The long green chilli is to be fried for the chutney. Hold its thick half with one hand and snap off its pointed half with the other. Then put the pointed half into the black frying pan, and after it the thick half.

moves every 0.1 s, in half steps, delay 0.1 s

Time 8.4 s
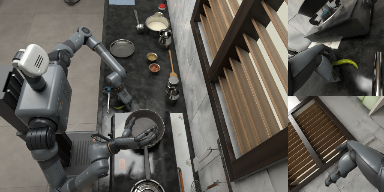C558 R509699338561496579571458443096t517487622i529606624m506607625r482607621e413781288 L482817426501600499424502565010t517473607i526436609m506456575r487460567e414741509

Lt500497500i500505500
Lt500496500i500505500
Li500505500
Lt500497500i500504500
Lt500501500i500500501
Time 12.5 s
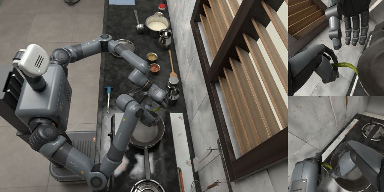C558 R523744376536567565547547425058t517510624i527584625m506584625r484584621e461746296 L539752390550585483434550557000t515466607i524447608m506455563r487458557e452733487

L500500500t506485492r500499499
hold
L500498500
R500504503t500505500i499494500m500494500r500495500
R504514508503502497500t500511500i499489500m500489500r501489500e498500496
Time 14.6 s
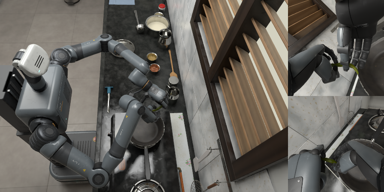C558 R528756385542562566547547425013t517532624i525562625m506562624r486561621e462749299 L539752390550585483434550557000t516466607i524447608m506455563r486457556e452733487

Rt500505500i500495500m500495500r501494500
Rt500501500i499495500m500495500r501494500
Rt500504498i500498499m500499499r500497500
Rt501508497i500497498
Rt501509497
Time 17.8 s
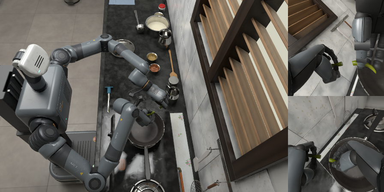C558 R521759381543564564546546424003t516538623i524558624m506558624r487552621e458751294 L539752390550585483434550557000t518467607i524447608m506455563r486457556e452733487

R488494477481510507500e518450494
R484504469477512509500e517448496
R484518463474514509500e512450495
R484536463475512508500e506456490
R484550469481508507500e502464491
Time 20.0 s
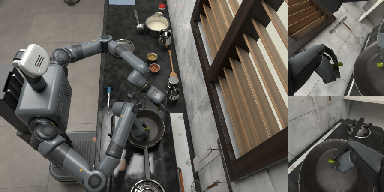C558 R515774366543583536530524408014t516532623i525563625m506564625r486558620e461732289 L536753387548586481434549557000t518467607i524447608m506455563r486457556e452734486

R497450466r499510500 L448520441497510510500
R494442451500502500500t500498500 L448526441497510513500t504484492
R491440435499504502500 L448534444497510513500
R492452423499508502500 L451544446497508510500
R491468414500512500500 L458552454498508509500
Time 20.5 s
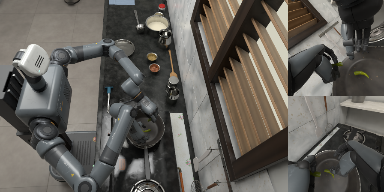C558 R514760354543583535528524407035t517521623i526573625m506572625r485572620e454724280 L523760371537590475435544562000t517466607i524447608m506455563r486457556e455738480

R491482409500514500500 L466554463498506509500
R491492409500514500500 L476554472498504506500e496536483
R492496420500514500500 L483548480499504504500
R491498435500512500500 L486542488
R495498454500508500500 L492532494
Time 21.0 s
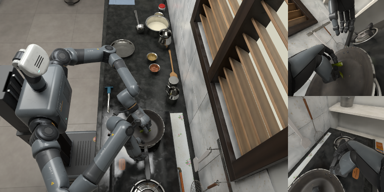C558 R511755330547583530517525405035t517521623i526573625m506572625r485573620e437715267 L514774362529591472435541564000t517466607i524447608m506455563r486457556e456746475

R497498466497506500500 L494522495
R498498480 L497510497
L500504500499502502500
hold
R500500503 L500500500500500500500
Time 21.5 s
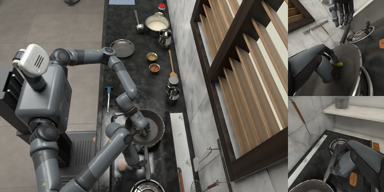C558 R510755322548583527512524404035t517521623i526573625m506572625r485573620e430711265 L512780360529591471436541565000t517466607i524447608m506455563r486457556e455749475

hold
L500498500
Lt503488495i499511493
L499500502t501496499i500504498
L499502502t500501500i500499500
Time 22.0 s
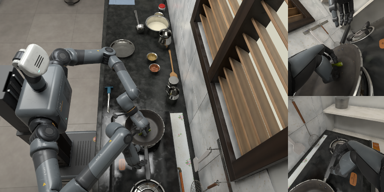C558 R510755322548583527512524404035t517521623i526573625m506572625r485573620e430712265 L513780360529591471436541565000t517466607i524447608m506455563r486457556e455748475

L500502500
Lt501502499i500499499
Lt501502499i500498499
L499500502t501505500i501493499m500500502r500501502
L499490507t500512501i501485500m500501505r500501505
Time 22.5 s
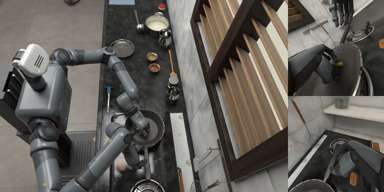C558 R510755322548583527512524404035t517521623i526573625m506572625r485573620e431712265 L513780360529591471436541565003t517469606i525444609m506455563r486457556e455748475

L498476514t501519501i502482500m500502507r500501505
L496460523t500515501i501486500m500501507r500501505
L494450532t500506500i501493500m500500506r500501505
L492440543500498500500t499499500r500501505
L491432555i500499501e480466546
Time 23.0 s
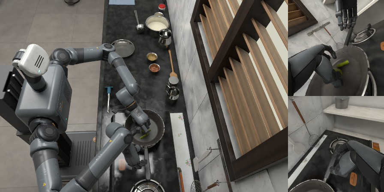C558 R510755322548583527512524404035t517521623i526573625m506572625r485573620e430712265 L512772365529591471436541565029t518486608i527424608m506457572r487459563e454744479

L489434563500496500500m500500501
L489442569500494500500
L488448573500492500500
L487456575500492500500
L488464568502492501500
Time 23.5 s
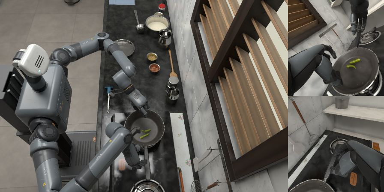C558 R510755322548583527512524404035t517521623i526573625m506572625r485573620e430712265 L509755383531591473433541561028t517484608i527423609m506456574r487460566e446734493

L489470556500492503500
L494478542499494502500
L497486529
L498492514
hold
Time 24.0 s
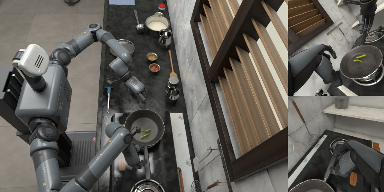C558 R510755322548583527512524404035t517521623i526573625m506572625r485573620e430712265 L506748397532591474429541557028t517484608i527423609m506456574r487460566e435727502

L500500500
hold
hold
hold
hold
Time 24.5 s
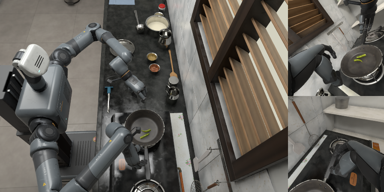C558 R510755322548583526512524404035t517521623i526573625m506572625r485573620e430712265 L506748398531591474429541557028t517484608i527423609m506456574r487460566e435727503

hold
hold
hold
hold
hold
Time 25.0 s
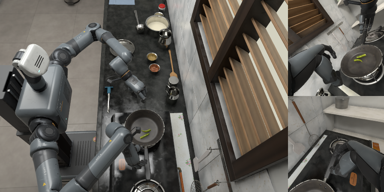C558 R510755322548583526512524404035t517521623i526573625m506572625r485573620e430712265 L506748398531591474429541557028t517484608i527423609m506456574r487460566e435727503

done
